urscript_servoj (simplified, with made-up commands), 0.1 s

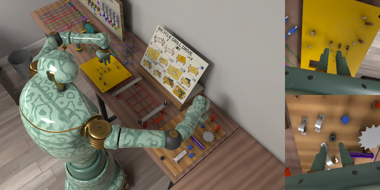R joints 87 51 -94 65 117 -93 32, 552 -428 73, 0 0 -100, 17 -99 0, 31. L joints 77 51 -76 103 115 -112 -8, 472 261 110, 0 0 -100, -100 9 0, 18. Torso joints 364. Base. Camera -129 -698 1349, 39 40 -83, 72 -70 0
right: servoj([1.5167, 0.8914, -1.6386, 1.1288, 2.0476, -1.6278, 0.5618])
right: rq_move(184)
left: servoj([1.3466, 0.8855, -1.3267, 1.7946, 2.0111, -1.9569, -0.1446])
left: rq_move(212)
set_torso([0.364])
set_base([0.000, 0.000, 0.0000])

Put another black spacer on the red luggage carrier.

right: servoj([1.5093, 0.8870, -1.6378, 1.1213, 2.0421, -1.6192, 0.5557])
set_base([0.000, 0.000, 0.0003])
